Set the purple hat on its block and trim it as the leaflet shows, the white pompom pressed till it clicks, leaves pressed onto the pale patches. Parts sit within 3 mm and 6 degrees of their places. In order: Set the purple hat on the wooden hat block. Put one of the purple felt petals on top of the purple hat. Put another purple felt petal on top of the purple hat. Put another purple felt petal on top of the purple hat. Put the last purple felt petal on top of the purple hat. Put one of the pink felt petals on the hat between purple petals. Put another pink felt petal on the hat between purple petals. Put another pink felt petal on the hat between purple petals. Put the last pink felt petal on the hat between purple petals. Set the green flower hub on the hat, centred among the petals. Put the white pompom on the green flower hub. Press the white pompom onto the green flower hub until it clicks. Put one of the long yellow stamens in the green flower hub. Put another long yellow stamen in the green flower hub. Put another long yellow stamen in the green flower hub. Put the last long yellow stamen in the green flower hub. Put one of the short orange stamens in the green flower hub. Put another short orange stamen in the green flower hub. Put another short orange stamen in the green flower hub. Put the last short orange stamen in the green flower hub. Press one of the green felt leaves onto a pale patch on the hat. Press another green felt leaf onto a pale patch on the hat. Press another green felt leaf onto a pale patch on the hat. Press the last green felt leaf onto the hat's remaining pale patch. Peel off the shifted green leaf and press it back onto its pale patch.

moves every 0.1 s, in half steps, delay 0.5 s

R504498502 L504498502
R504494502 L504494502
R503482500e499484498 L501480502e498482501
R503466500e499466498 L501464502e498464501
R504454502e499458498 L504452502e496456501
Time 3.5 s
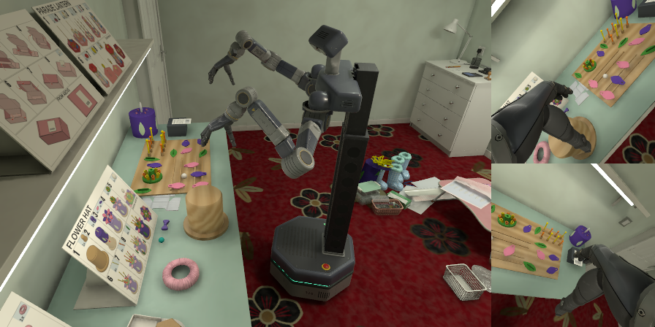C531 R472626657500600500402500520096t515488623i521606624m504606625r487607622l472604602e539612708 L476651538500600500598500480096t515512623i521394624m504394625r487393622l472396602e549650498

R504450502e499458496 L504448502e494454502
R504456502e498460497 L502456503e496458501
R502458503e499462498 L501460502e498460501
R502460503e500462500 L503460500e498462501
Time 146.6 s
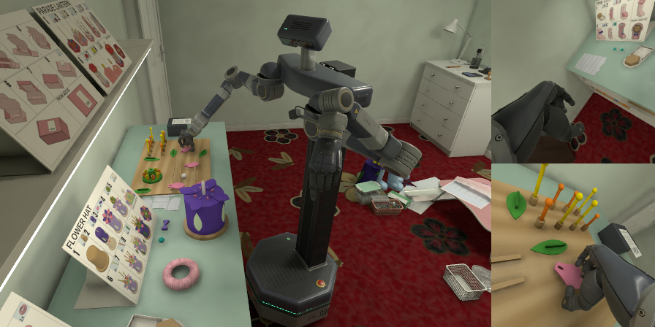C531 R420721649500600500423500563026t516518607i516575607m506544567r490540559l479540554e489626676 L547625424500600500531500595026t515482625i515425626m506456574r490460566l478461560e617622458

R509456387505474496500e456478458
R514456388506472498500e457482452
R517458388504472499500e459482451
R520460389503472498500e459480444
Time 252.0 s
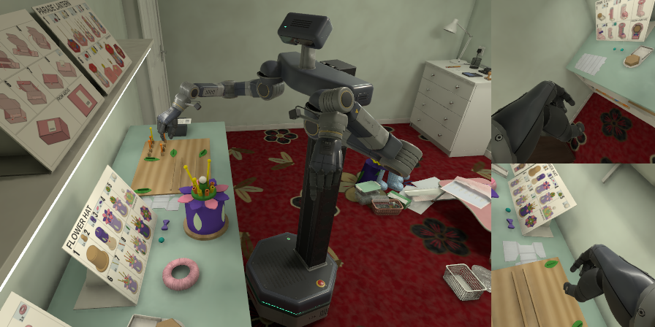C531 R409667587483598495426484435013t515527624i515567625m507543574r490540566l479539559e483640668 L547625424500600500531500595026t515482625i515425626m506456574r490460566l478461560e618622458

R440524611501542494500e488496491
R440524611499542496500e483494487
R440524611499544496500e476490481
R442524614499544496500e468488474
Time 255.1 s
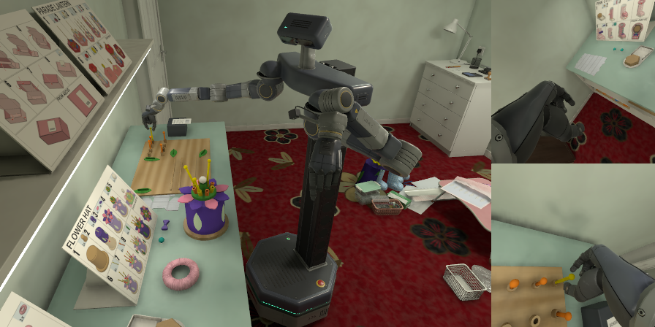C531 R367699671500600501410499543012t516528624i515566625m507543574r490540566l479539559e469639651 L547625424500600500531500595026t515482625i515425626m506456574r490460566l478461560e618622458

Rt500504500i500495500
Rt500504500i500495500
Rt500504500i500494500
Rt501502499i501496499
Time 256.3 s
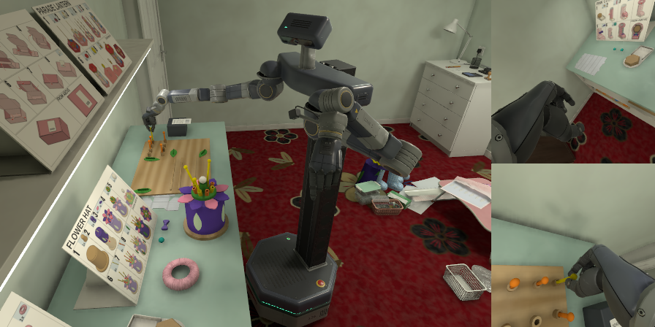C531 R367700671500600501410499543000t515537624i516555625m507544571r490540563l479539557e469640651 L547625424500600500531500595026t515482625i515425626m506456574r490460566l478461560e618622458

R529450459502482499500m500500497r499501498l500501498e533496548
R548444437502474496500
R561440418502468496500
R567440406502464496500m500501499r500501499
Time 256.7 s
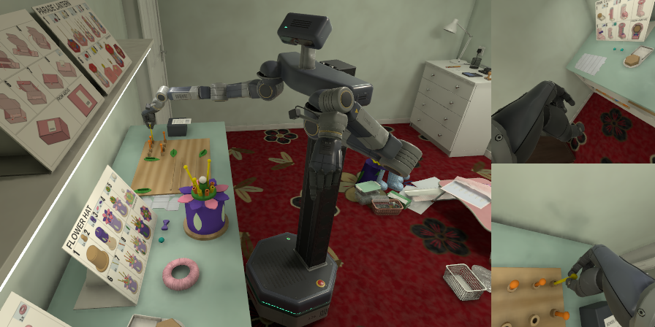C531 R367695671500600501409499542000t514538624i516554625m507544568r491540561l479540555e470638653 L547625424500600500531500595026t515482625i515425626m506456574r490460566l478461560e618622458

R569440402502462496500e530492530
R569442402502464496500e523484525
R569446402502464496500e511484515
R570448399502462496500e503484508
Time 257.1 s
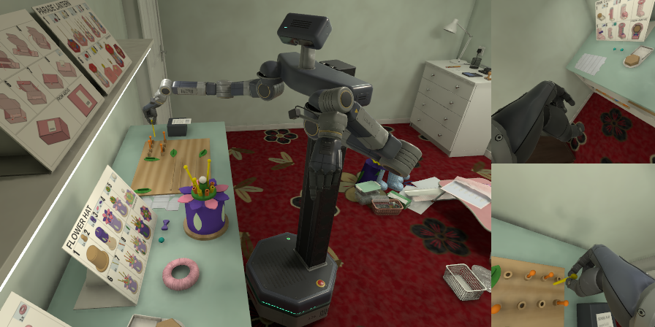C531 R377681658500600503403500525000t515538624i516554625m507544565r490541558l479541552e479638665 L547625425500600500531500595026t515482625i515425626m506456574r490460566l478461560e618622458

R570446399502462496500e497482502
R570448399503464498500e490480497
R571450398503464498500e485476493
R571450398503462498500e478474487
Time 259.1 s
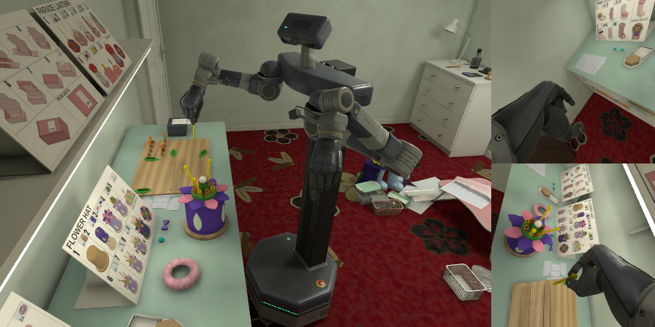C531 R452631547488598514457508410000t515538624i516554625m507545564r490542558l479541552e461610638 L547625424500600500531500595026t515482625i515425626m506456574r490460566l478461560e618621458

R563512394500466503500e517504398
R551540403500466503500e516524414
R536568417500464503500e514542431
R512580449498470504500t502507498i501493498r500501500l500501500e504550465
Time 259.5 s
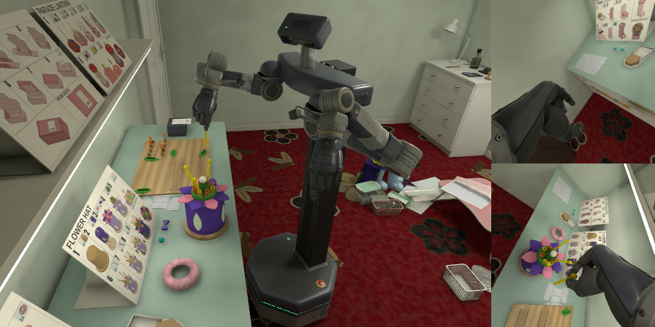C531 R467627523482598513483510402000t515538624i516554625m507545564r490542558l479541552e458604614 L547625424500600500531500595026t515482625i515425626m506456574r490460566l478461560e618622458

R494576482498476504500e495550494
R491546502498486501500e493534508
R496516505
R501502504
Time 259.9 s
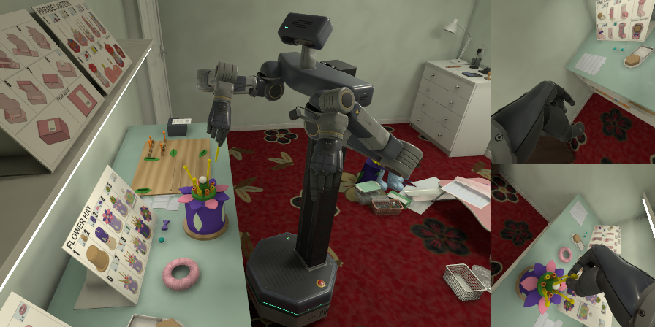C531 R480633499477597509510512401000t515538624i516554625m507545564r490542558l479541552e462604591 L548625424500600500531500595026t515482625i515425626m506456574r490460566l478461560e618621458

R502498503498500501500
hold
R500500503
R496512505498500501500
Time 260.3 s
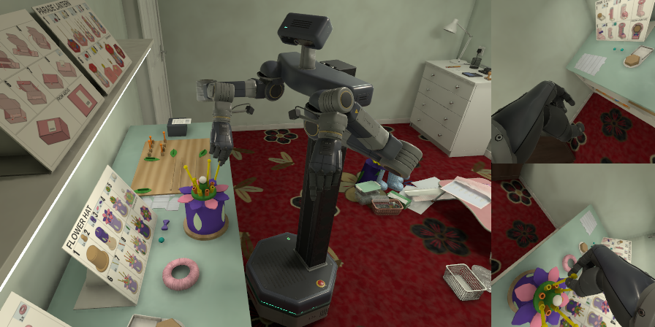C531 R480646494474596505525512404000t515538624i516554626m507545564r490542558l478542552e462613587 L547625424500600500531500595026t515482625i515425626m506456574r490460566l478461560e618621458

R492526506
R492530506498500501500
R492528506
R495524506
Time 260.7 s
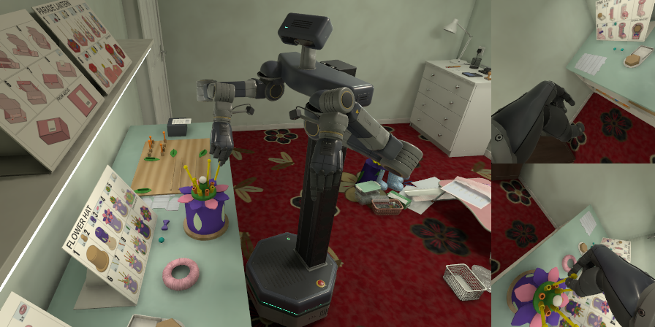C531 R480646494474596504525511404000t515538624i516554626m507545564r490542558l478542552e461613587 L548625424499600500531500595026t515482625i515425626m506456574r490460566l478461560e618622458

R496520505
R496518505
R496516505
R495516504
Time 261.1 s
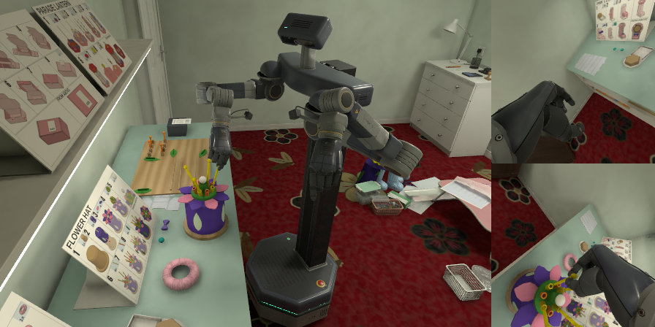C531 R478651494473596503525510404000t515538624i516554626m507545564r490542558l478542552e461616589 L547625424500600500531500595026t515482625i515425626m506456574r490460566l478461560e618621458

R495518504
R498510504
R501502504
hold
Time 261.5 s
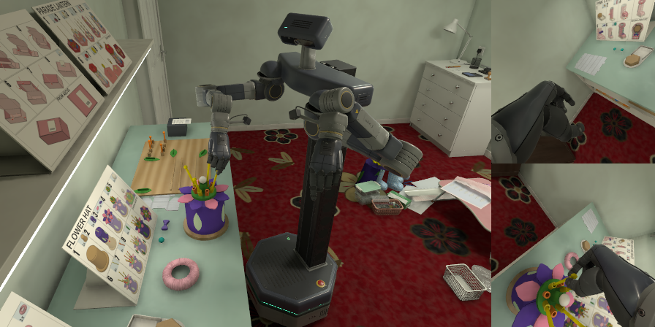C531 R477657495473596503525510404000t515538624i516554626m507545564r490542558l478542552e460620591 L548625424500600500531500595026t515482625i515425626m506456574r490460566l478461560e618621458

hold
hold
hold
R501498504
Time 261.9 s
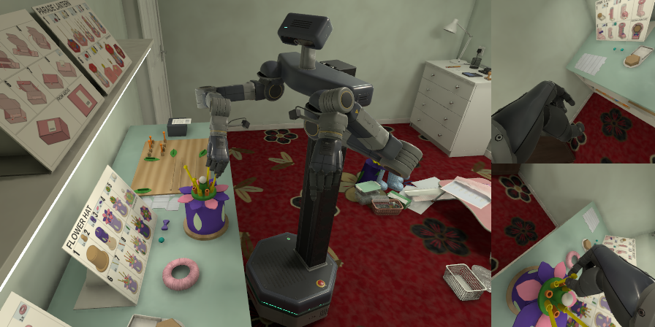C531 R476659495473596503525510404000t515538624i516554626m507545564r490542558l478542552e460622591 L547625424500600500531500595026t515482625i515425626m506456574r490460566l478461560e618621458

hold
R501498504
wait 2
R502498503
hold
Rt501506498i501494498
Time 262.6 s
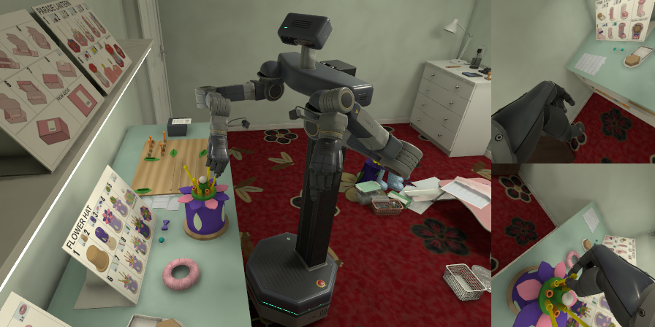C531 R476659496473596503525510404000t515538624i516554626m507545564r490542558l478542552e460622591 L547625424500600500531500595026t515482625i515425626m506456574r490460566l478461560e618621458

Rt500502499i500498499
Rt500499500i500501500
Rt500498500i500502500
Rt500497500i499503500
Rt500496500i499504500
Rt500491500i499510500m500499503r500500502l500498502
Rt500494500m500499505r500500504l500499503
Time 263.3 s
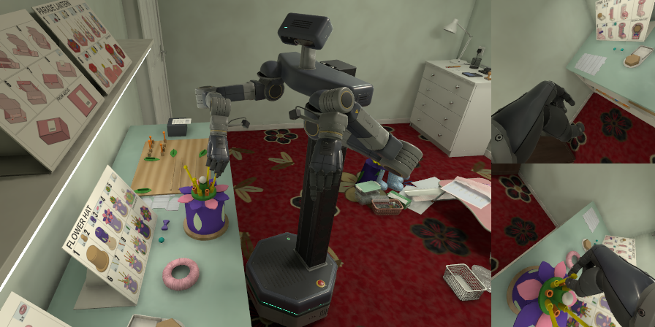C531 R476659496473596503525510404000t515537624i516555626m507545564r490542558l478542552e460622592 L547625424500600500531500595026t515482625i515425626m506456574r490460566l478461560e618621458

Rm500500505l501497504
Rm499501504r500501503l501498503
R502496503m499501503r500498504l501499503
R507484502
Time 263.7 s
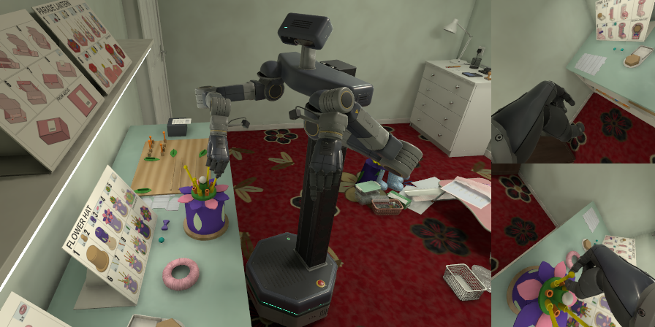C531 R476659496473596503525510404005t515532624i516560626m507544565r490542558l478541553e460622592 L547625424500600500531500595026t515482625i515425626m506456574r490460566l478461560e618621458

R510468500m500500502r500498503
R512460499l500500501
R511460502t500499500l500500501
R499460526500506500500m500500501l500500501
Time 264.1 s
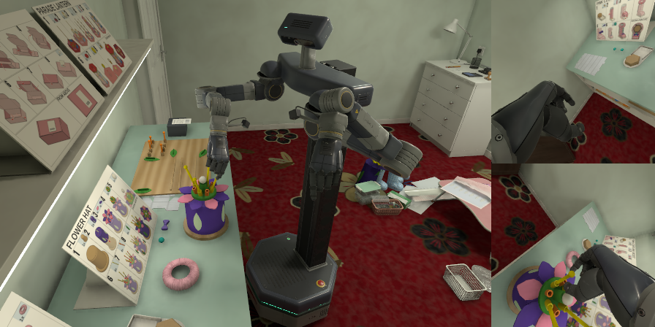C531 R476659496473596503525510404012t515528624i515566626m506545571r490542563l479538557e460622592 L547625424500600500531500595026t515482625i515425626m506456574r490460566l478461560e618621458

R483460555500512497500e488478544
R461462586499516496500m500499501e481486579
R448470608498518494500m500499501e482500597
R439486617498520494500e489512610
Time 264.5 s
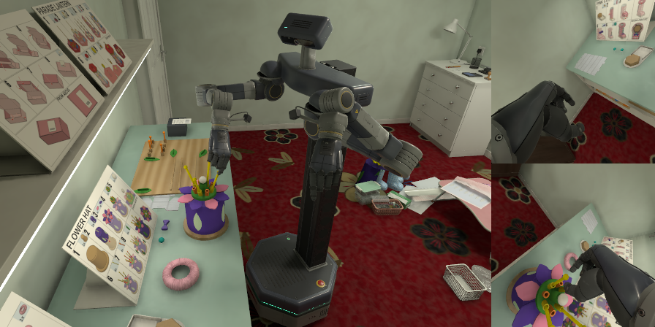C531 R478651495473596503525510404013t515528624i515566626m506544572r490540566l479539559e460618590 L548625424500600500531500595026t515482625i515425626m506456574r490460566l478461560e618622458

R436502616498520494500e497524611
R434516613500520493500e507536611
R434526610500520493500e518538609
R433534609499520496500e527544604
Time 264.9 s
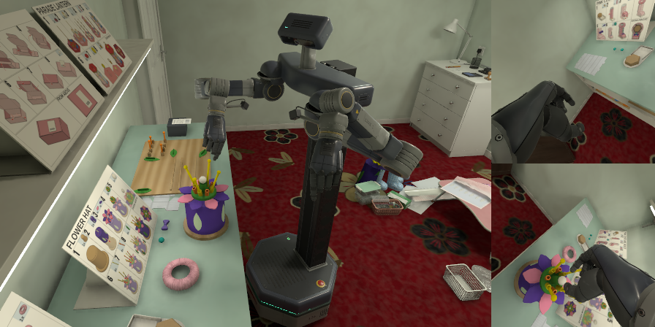C531 R472644509475597505515509402013t515527624i515566626m506544573r490540566l479539559e458615600 L548625424499600500531500595026t515482625i515425626m506456574r490460566l478461560e618621458

R431536608499520496500e535546596
R432542607498520494500e542544588
R433544604496520495500
R431548603496520495500
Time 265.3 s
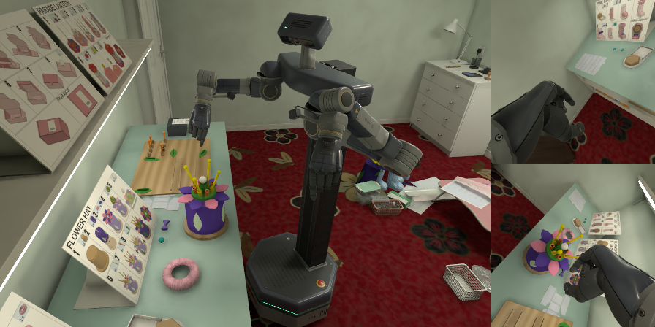C531 R457646534481598507500507400013t515527624i515566626m506543574r490540566l479539559e457620625 L547625424500600500531500595026t515482625i515425626m506456574r490460566l478461560e618621458

R431548603498520494500
R433550601499520496500e546534546
R435552600498520497500e544528540
R433554599495520496500e539528529
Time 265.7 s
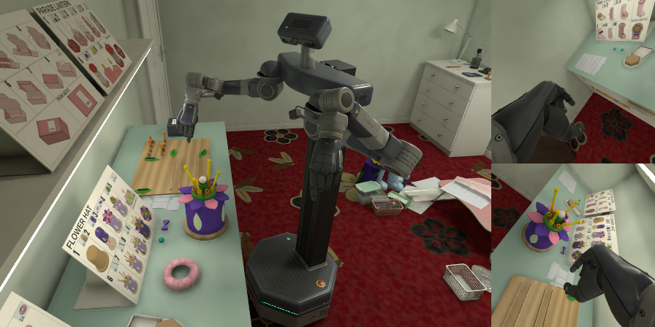C531 R440656560487599507483505402013t515527624i515566626m506543574r490540566l479539559e468633652 L547625424500600500531500595026t515482625i515425626m506456574r490460566l478461560e618622458

R433554599496520495500e531528519
R433552599498520497500e524522512
R433552599496520498500e518518507
R432554600496520498500e510514500
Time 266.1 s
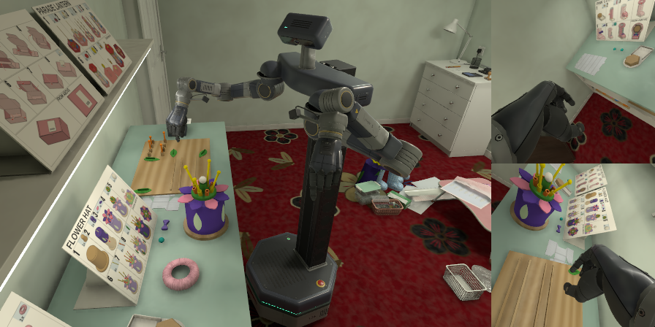C531 R426666580492599507470504405013t515527624i515566626m506543574r490540566l479539559e476641660 L547625424500600500531500595026t515482625i515425626m506456574r490460566l478461560e618622458

R433552601496520498500e498508494
R435550600496520498500e490502490
R435546597496520498500e480496483
R444536586496518498500e475490479
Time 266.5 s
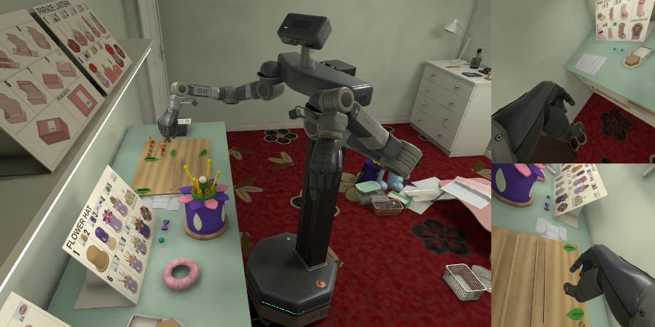C531 R409680605497600503454501411013t515527624i515566626m506543574r490540566l479539559e484648665 L547625424500600500531500595026t515482625i515425626m506456574r490460566l478461560e618622458

R455524568497514500500e472486479
R476510538e483488487
R494500512501502502500
hold
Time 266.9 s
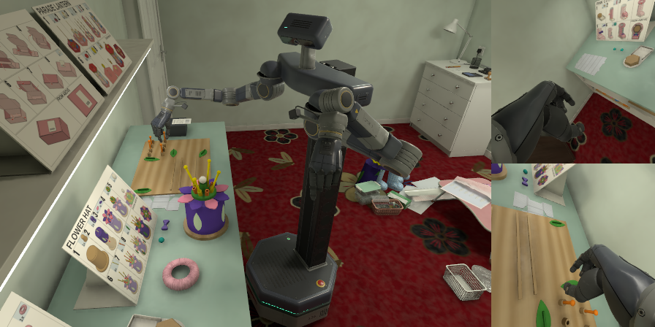C531 R396690624499600501442500418013t515527624i515566626m506543574r490540566l479539559e484649664 L547625424500600500531500595026t515482625i515425626m506456574r490460566l478461560e618622458

hold
hold
hold
R502500499
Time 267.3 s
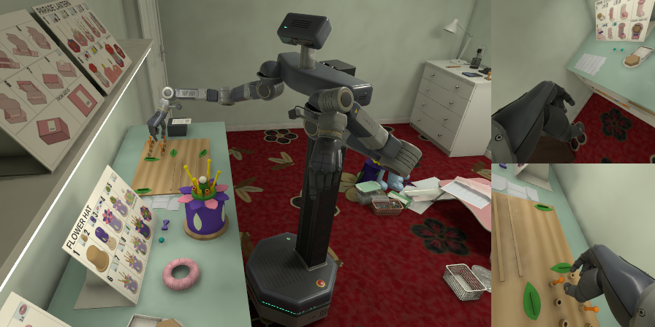C531 R388695637500600499436499423013t515527624i515566626m506543574r490540566l479539559e478646660 L547625425500600500531500595026t515482625i515425626m506456574r490460566l478461560e618622458

R500500497
hold
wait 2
R506516501
R510534500
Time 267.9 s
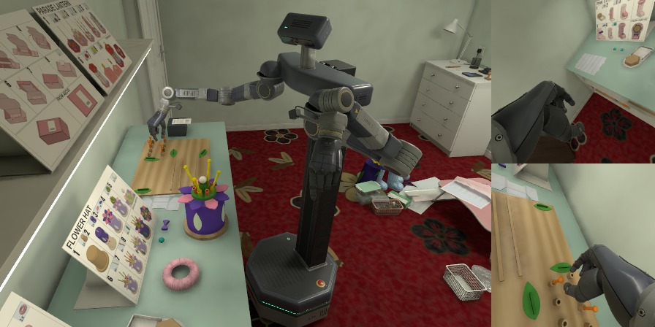C531 R388695636500600499436499423013t515527624i515566626m506543574r490540566l479539559e478646660 L547625424500600500531500595026t515482625i515425626m506456574r490460566l478461560e618622458

R507540500
R503536500500500500500
R503534500
R503528500t500503500i500494499
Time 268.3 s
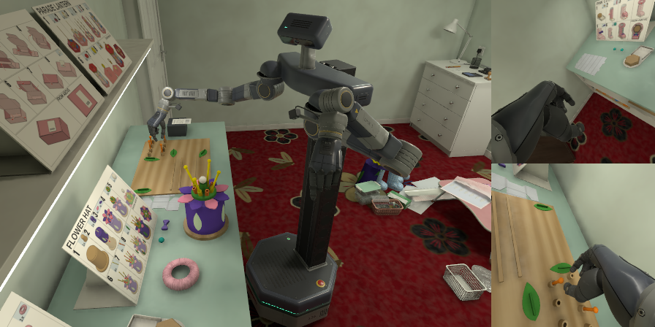C531 R387696636500600499436499423013t515527624i515566626m506543574r490540566l479539559e478646660 L547625424500600500531500595026t515482625i515425626m506456574r490460566l478461560e618622458

R503516500t500504501i500494500
Rt500504500i500494500
Rt500504500i501495500
Rt500505500i501494500
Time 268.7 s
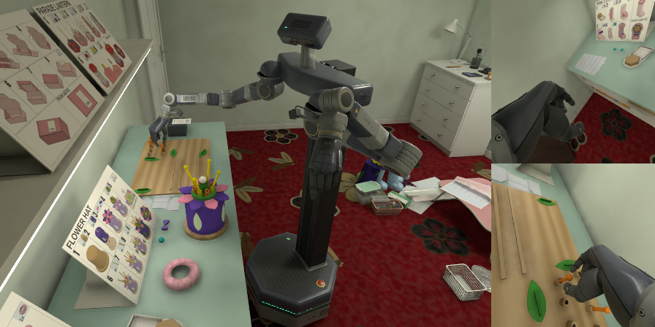C531 R389705636500600499436499424013t515527624i515566626m506543574r490540566l479539559e479650659 L547625424500600500531500595026t515482625i515425626m506456574r490460566l478461560e618622458

Ri501494500
Rt500505500i500495500
Rt500505500i501495500
Rt500504499i500496499
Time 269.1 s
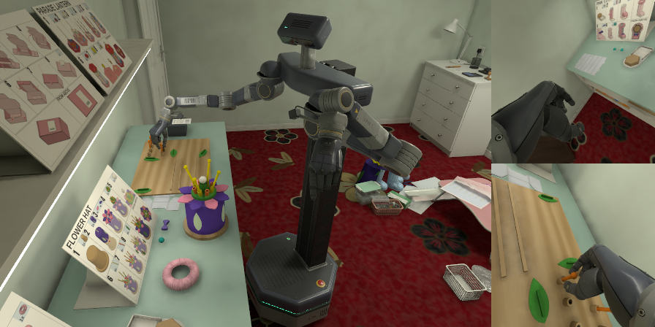C531 R389708636500600499436499424006t515531625i515560626m506543574r490540566l479539559e479652658 L547625424500600500531500595026t515482625i515425626m506456574r490460566l478461560e618622458

Rt501507497i502491496m500500498r500500498l500501498
R503498500m500500497r500500497l501500497
R503486500t501509497i502490497m500500497l501501497
R501472502i501492498m500500497r500500497l501501498
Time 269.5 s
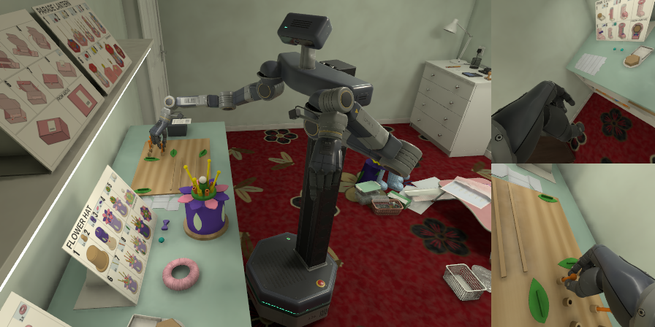C531 R389708636500600499436499424000t515535625i516555626m506543574r490540566l479539559e479652658 L547625424500600500531500595026t515482625i515425626m506456574r490460566l478461560e618622458

R501466502t501509498m500500497r500500497l500500498
R506466501i501491497m500500497l500500498
R529462499500500497500m500500497r500500497l500500498e523492528
R557456490
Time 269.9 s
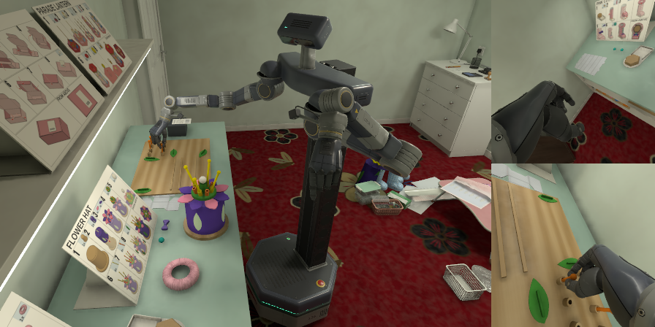C531 R389707636500600499436499423000t515536624i517553625m506543571r490540563l479539557e479651658 L547625424500600500531500595026t515482625i515425626m506456574r490460566l478461560e618622458

R579444472500498497500m500500497r500501498l500501498
R589432452501496494500
R585428433501496494500e534492530
R578430420500498493500m500501499r499501499l500501500e518484521
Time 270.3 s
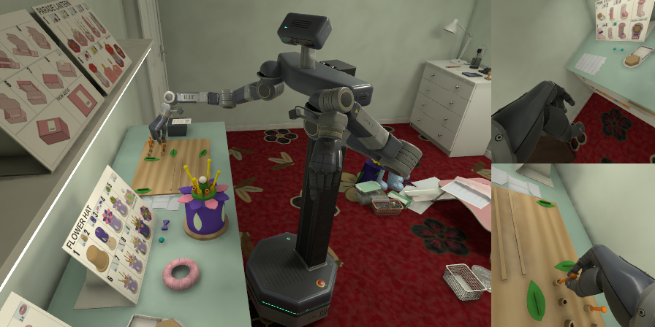C531 R390700636500600499436499424000t515536624i517553626m506543568r490540561l479540554e480650659 L547625424500600500531500595026t515482625i515425626m506456574r490460566l478461560e618622458

R572434412501498492500e501480512
R569436407502496493500e487478502
R565438403501496494500e472474493
R560438399500498493500e459468485
